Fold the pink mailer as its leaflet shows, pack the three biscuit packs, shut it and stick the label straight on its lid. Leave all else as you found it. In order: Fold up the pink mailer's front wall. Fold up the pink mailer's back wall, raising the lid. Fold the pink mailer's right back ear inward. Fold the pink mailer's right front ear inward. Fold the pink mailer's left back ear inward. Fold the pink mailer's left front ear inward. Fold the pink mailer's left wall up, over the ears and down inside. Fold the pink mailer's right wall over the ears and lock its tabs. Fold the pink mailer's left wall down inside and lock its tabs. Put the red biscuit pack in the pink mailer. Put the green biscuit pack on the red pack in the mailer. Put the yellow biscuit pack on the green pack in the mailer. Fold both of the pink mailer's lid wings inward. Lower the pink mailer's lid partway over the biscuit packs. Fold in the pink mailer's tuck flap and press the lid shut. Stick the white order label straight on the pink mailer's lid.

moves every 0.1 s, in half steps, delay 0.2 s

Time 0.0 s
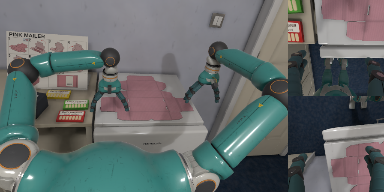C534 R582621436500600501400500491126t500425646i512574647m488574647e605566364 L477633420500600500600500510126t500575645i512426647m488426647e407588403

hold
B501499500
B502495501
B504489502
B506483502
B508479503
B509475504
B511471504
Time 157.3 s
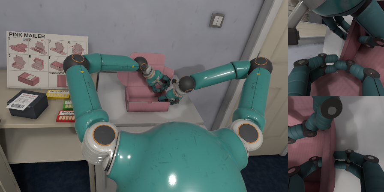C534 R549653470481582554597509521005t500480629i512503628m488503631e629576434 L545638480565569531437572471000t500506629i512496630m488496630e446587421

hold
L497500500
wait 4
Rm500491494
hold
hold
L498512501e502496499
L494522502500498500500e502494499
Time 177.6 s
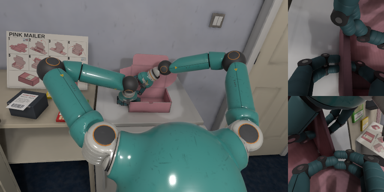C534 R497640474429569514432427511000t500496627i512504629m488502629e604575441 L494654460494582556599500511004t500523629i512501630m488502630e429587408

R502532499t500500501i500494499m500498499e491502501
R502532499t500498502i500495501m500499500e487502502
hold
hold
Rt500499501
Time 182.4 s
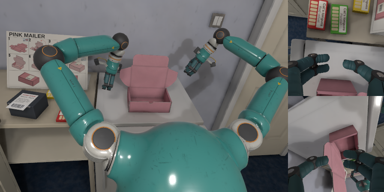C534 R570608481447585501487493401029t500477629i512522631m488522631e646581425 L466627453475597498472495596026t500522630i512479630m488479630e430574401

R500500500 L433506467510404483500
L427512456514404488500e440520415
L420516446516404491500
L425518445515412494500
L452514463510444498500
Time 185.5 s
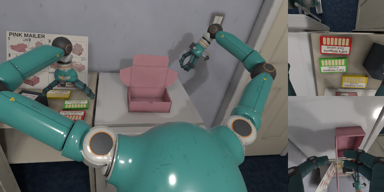C534 R564607489446584495510500400029t500477629i512522631m488522631e637582435 L431632429500600500401500489126t500601627i512400630m488399630e406585360

L500584493t500493505i500511507m500510506
L499568496t500494504i500507504m500506504
L500554497t500496503i500504503m500504503
L500532500t500499501i500499500m500499500
Lt500494503i500504502m500504502
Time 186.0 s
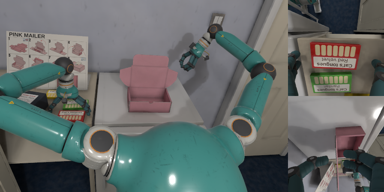C534 R564607489446584495510500400029t500477629i512522631m488522631e637582435 L431652427500600500401500489126t500586639i512417641m488415640e404590358

L501502502500502500500t500499500i500501500m500501500
Lt500495502i500504502m500504502
L500500500t500502499i500498500m500499500
Lt500494504i500507504m500507504
Lt500492504i500511504m500510505
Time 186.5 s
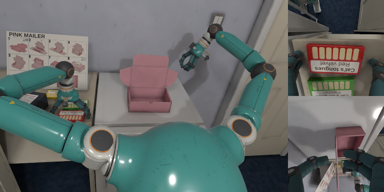C534 R564607489446584495510500400029t500477629i512522631m488522631e637582435 L432655427500600500401500490126t500581641i512419642m488418641e404591359

Lt500490504i500513504m500511505
Lt500492502i500509502m500509503
Li500513501m500513501
Lt500497500i500513500m500512500
Lt500494500i500512500m500511500
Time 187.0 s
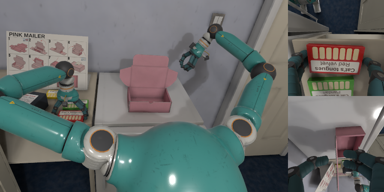C534 R564607489446584495510500400029t500477629i512522631m488522631e637582435 L431655427500600500401500490123t500571646i512432646m488430647e404591359

Lt500498501i500500501m500498500
Lt500491503i500502501m500500501
Lt500486505i500507502m500505502
Lt500485504i500511502m500510502
Li500514502m500513502
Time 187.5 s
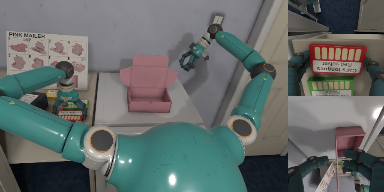C534 R564607489446584495510500400029t500477629i512522631m488522631e637582435 L431655427500600500401500490116t500570646i512437646m488436647e404591359

Lt500485503
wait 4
L500500500
L500492500
L500480500
L500454500
L500430500
L500442500
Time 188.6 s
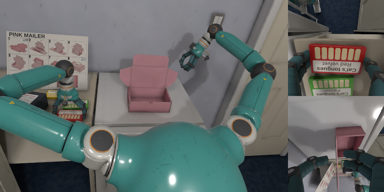C534 R564607489446584495510500400029t500477629i512522631m488522631e637582435 L431653427500600500401500490114t500569646i512438647m488437647e404590359

L500474500
L500496500
hold
L501500502
L527486525e512480531
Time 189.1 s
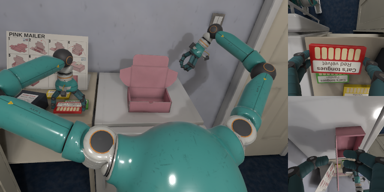C534 R564607489446584495510500400029t500477629i512522631m488522631e637582435 L431642427500600500401500490114t500569646i512438647m488437647e405589358

L564466560e530460574
L589454582e546452600
L594454585e557454602
L595454583
L598458573502498499500
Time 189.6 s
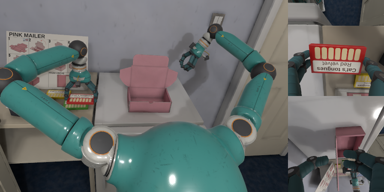C534 R564607489446584495510500400029t500477629i512522631m488522631e637582435 L445635440499600500400499490114t500569646i512438647m488437647e410582372

L608468556
L621480537
L628488522e576474559
L632490517e580476554
L632494517e587482554
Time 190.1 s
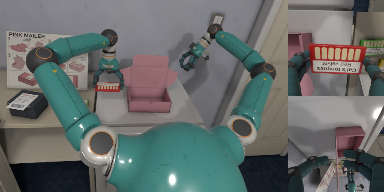C534 R564607489446584495510500400029t500477629i512522631m488522631e637582435 L475627456500600500401500489114t500569646i512438647m488437647e429573395

L631498520e593488552
L630504521e598494549
L625508522
L601534519
L568568513
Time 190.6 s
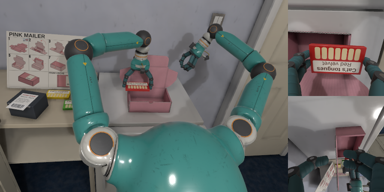C534 R564607489446584495510500400029t500477629i512522631m488522631e637582435 L510626462500600500401500489114t500569646i512438647m488437647e453569410

L532592507
L510602503
L500588500
L499568498
L500540500
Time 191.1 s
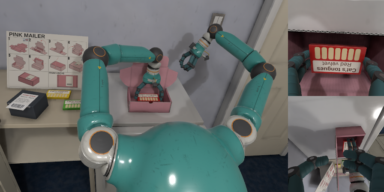C534 R564607489446584495510500400029t500477629i512522631m488522631e637582435 L523647464500600500401500489114t500569646i512438647m488437647e466577418

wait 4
Lt500491502i500509501m500508501
Lt500498500i500502500m500502500
Lt500501500i500499500m500499500
Lt500502500i500497500m500497500
Lt500503500i500496500m500496500
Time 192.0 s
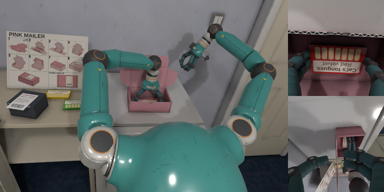C534 R564607489446584495510500400029t500477629i512522631m488522631e637582435 L523654464500600500401500489116t500570645i512437646m488437647e465581420

Lt500504500i500493500m500494500
Lt500502500i500494500m500494500
hold
Lt500499500
Lt500499500
hold
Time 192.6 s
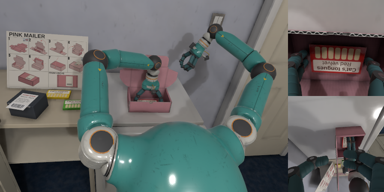C534 R564607489446584495510500400029t500477629i512522631m488522631e637582435 L523654464500600500401500489126t500573645i512428646m488428647e465581420

hold
L500488500
L500448500
L500410500
L500394497
L485404493
L439436487
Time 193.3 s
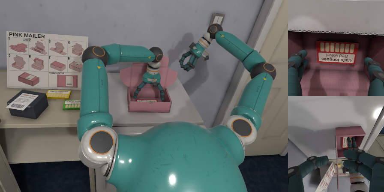C534 R564607489446584495510500400029t500477629i512522631m488522631e637582435 L523640464500600501401500489126t500573645i512428646m488428647e465577418

L397464482500498500500e418478460
L379478480497496500500e406488454
L379482480e409496451
L378490483498498501500
L378496483501496502500
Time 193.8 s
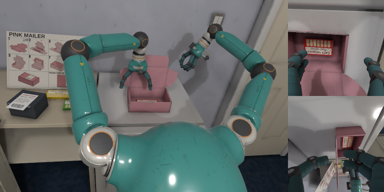C534 R563607489446584495510500400029t500477629i512522631m488522631e637582435 L501627460501600500401501487126t500573645i512428646m488428647e451570409

L376504484
L375508485498498501500
L376510487498498501500
L377510489500496500500e446518448
L377510489
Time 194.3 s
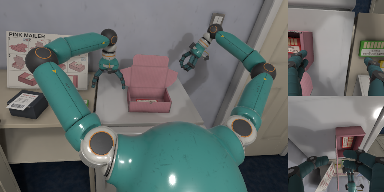C534 R564607489446584495510500400029t500477629i512522631m488522631e637582435 L468627455500600500401500485126t500573645i512428646m488428647e429573395

L378512490
L377514491500498503500
L391512494500496503500
L438506495
hold
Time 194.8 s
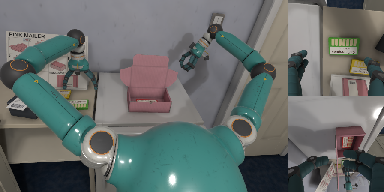C534 R564607489446584495510500400029t500477629i512522631m488522631e637582435 L435630452500600500401500483126t500573645i512428646m488428647e416580382

L501500502
hold
L502512499t500505498i500494498m500494498
L503548493t500510495i500489495m500490495
L503580490500498500500e488518489
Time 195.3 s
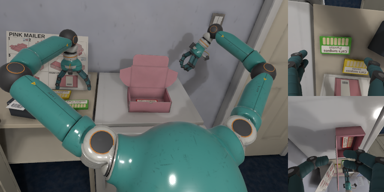C534 R564607489446584495510500400029t500477629i512522631m488522631e637582435 L430631452500600500402500482126t500573645i512428646m488428647e414581380

L501588492e488520494
L502578496i500498499e492518499
L500564497
L500546497
L500520500
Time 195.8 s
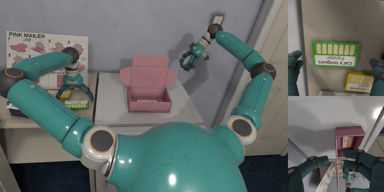C534 R564607489446584495510500400029t500477629i512522631m488522631e637582435 L431651450500600500402500481126t500583640i512418642m488418642e411585379

hold
L500500500
L500500500
Lt500493504i500505503m500505503
Lt500487505i500511505m500511505
Li500511504m500511504
Li500510503m500510503
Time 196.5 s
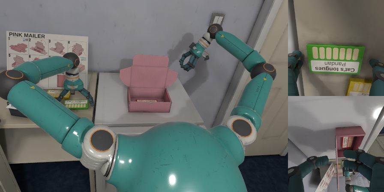C534 R564607489446584495510500400029t500477629i512522631m488522631e637582435 L431655450500600500402500481126t500582641i512418642m488419642e411587379

Li500511501m500512501
Lt500499500i500513500m500513500
Lt500496500i500512500m500511500
Lt500499501i500499500m500499500
Lt500491503i500500501m500500501
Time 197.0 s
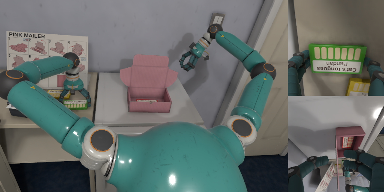C534 R564607489446584495510500400029t500477629i512522631m488522631e637582435 L431655450500600500402500481117t500571645i512436647m488437647e411587379

Lt500485505i500504502m500505502
Lt500485504i500509502m500510502
Lt500486503i500513502m500514502
Lt500485502i500514502
Li500513502
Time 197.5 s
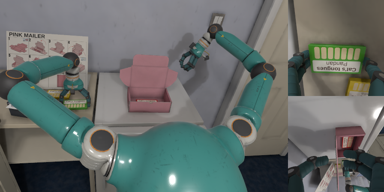C534 R564607489446584495510500400029t500477629i512522631m488522631e637582435 L431655450500600500402500481114t500569646i512437647m488437647e411587379

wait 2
L500496500
L500486500
L500468500
L500442500
L500432500
L500456500
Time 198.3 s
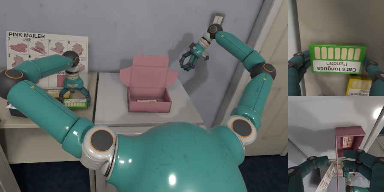C534 R564607489446584495510500400029t500477629i512522631m488522631e637582435 L431652450500600500402500481114t500568646i512437647m488437647e411586379

L500486500
hold
hold
L552474508500502500500
L602448514e534466537
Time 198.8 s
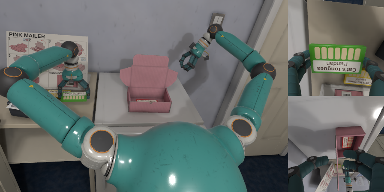C534 R564607489446584495510500400029t500477629i512522631m488522631e637582435 L431642450500600500402500481114t500568646i512437647m488437647e412584378

L625438517500504500500e546458548
L624444516500506500500e552460549
L625458515
L629470517499504498500
L634482516499506498500
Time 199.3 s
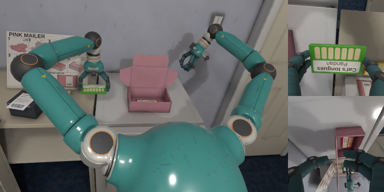C534 R564607489446584494510500400029t500477629i512522631m488522631e637582435 L458630454500600500401500485114t500568646i512437647m488437647e421577387

L635488518
L635492518502504499500e587478554
L633496519e594480551
L634500521500502500500
L631508523
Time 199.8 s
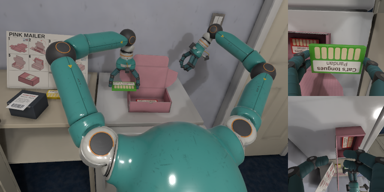C534 R564607489446584494510500400029t500477629i512522631m488522631e637582435 L493626459500600500401500489114t500568646i512437647m488437647e441570403

L608532522
L580556517
L543580509
L514596502
L500584500
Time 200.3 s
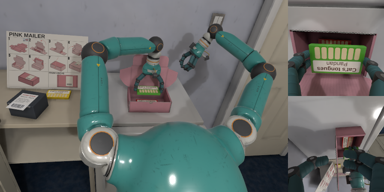C534 R564607489446584495510500400029t500477629i512522631m488522631e637582435 L522634464499600500401499489114t500568646i512437647m488437647e465572416

L499562498
L500532500
L500510500
hold
hold
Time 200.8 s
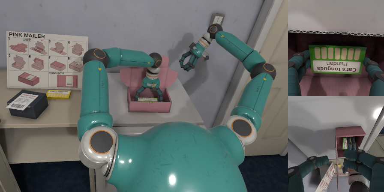C534 R564607489446584495510500400029t500477629i512522631m488522631e637582435 L523650465500600500401500489114t500568646i512437647m488437647e465580420

Lt500493502i500506501m500506501
Lt500499500i500500501m500500501
Lt500501500i500498500m500498500
Lt500502500i500497500m500497500
Lt500504500i500497500m500497500
Lt500505500i500493500m500493500
Lt500502500
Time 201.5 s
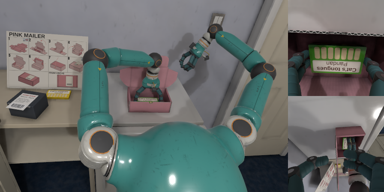C534 R564607489446584495510500400029t500477629i512522631m488522631e637582435 L523650464500600500401500489119t500571645i512434647m488435647e465580420

Li500497500
hold
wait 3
L500480500
L500444500
L500418500
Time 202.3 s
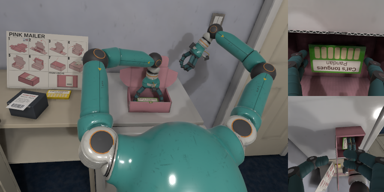C534 R564607489446584495510500400029t500477629i512522631m488522631e637582435 L523650465500600500401500489126t500574645i512428647m488428647e465580420

L500410497
L473424492
L422450486
L386470480e407480455
L375478478
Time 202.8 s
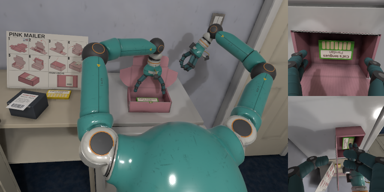C534 R564607489446584495510500400029t500477629i512522631m488522631e637582435 L521631464500600500401500489126t500574645i512428647m488428647e464572416

L376484480
L377494481
L375502485498498501500
L373506487
L374508488
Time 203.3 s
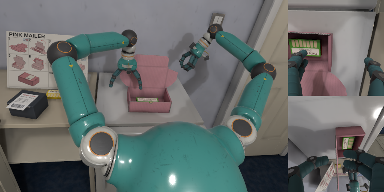C534 R564607489446584495510500400029t500477629i512522631m488522631e637582435 L488626458500600500401500489126t500574645i512428647m488428647e439570402

L374508495500500500500e445516450
L375508507
L377506520
L378506527
L377506533
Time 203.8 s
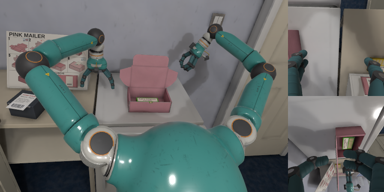C534 R564607489446584495510500400029t500477629i512522631m488522631e637582435 L454628456501600500401501488126t500574645i512428647m488428647e422576389

L377508533501498502500
L379508534
L385506532
L396504529
L408504526
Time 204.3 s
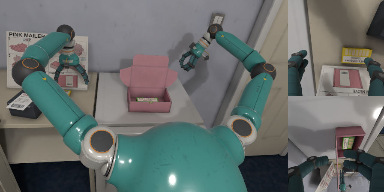C534 R564607489446584495510500400029t500477629i512522631m488522631e637582435 L421630464501600500401501487126t500574645i512428647m488428647e419582390

L444504517
L481502508
hold
hold
hold
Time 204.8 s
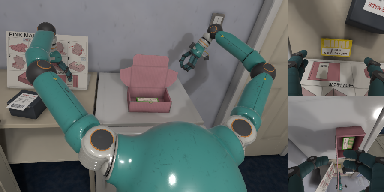C534 R564607489446584495510500400029t500477629i512522631m488522631e637582435 L402631468501600500401501487126t500574645i512428647m488428647e424587399

hold
hold
L501498502
hold
L501500502
hold
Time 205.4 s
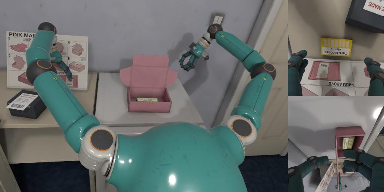C534 R564607489446584495510500400029t500477629i512522631m488522631e637582435 L402631469501600500401501487126t500574645i512428647m488428647e424586399

hold
L500542500t500507497i500492497m500493497
L497580500t500510495i500490495m500490495e477522484
L496592498
L500580500500502500500
L500566500
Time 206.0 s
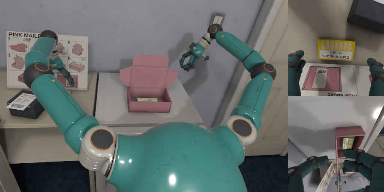C534 R564607489446584494510500400029t500477629i512522631m488522631e637582435 L402642469500600500401500487126t500581642i512421644m488421644e422589398

L500548500
L500526500
L500508500
hold
hold
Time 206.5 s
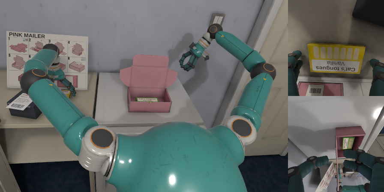C534 R564607489446584495510500400029t500477629i512522631m488522631e637582435 L402655469500600500401500488126t500584640i512418642m488418642e419594396

Lt500495503i500503502m500504502
Lt500487505i500511505m500512505
Li500511505
Li500510503m500509503
Li500511501m500511501
Lt500498500i500512500m500513500
